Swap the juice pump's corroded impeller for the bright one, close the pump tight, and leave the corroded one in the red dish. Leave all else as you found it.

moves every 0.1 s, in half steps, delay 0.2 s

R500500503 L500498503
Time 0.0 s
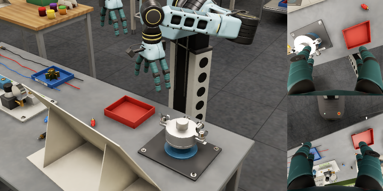C532 R465620576500600500554500416112t519434631i519566631m481566631r481434631e428577642 L503635496500600500446500584112t519566631i519434631m481434631r481566631e576597512

hold
R499502494494500501500
R497504480486498502500
R495508464478496503500e500496503
R491512446468492506500e500492507
R487512430458488509500e500490507
R483508412446480512500e498492509
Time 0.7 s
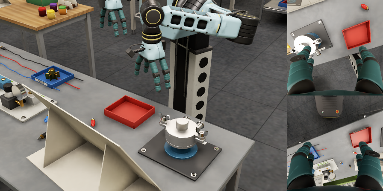C532 R465621571499600493555495417112t519434631i519566631m481566631r481434631e429577642 L503635496500600500446500584112t519566631i519434631m481434631r481566631e576597512

R482500400436474515500e496494512
R482490390428464519500e496490515
R489476387422456524500e498488516
R499462390417444531500e497486518
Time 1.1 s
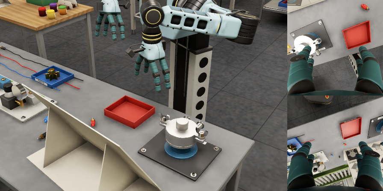C532 R462622558495595469563479425112t519434631i519566631m481566631r481434631e428576643 L503635496500600500446500584112t519566631i519434631m481434631r481566631e576597512

R517450400415434534500e496488519
R538442416413426533500e493492520
R559438437414424518500e490504517
R579438461419426495500e484518515
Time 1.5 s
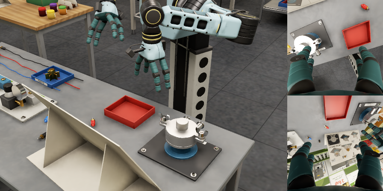C532 R462616537498569427587465465112t519434631i519566631m481566631r481434631e428573646 L503635496500600500446500584112t519566631i519434631m481434631r481566631e576597512

R592442491429428465500e479536512
R596450521445426437500e473552510
R594464558468418419500e470568507
R583478589490410410500e470580503
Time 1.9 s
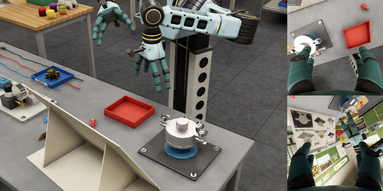C532 R472606529527536411591460511112t519434631i519566631m481566631r481434631e427575648 L503635496500600500446500584112t519566631i519434631m481434631r481566631e576597512

R571504622511400421500e475580504
R556536646527394453500e483562502
R534572649535400503500e496524495
R502602628533416557500e508484489
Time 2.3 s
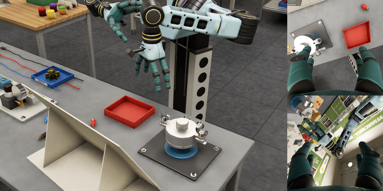C532 R489601543578499437543427554112t519434631i519566631m481566631r481434631e421588649 L503635496500600500446500584112t519566631i519434631m481434631r481566631e576597512

R461618596530436594500e520448487
R418618566525454613500e526432485
R382604545525470621500e531426485
R353582533525484621500e533428489
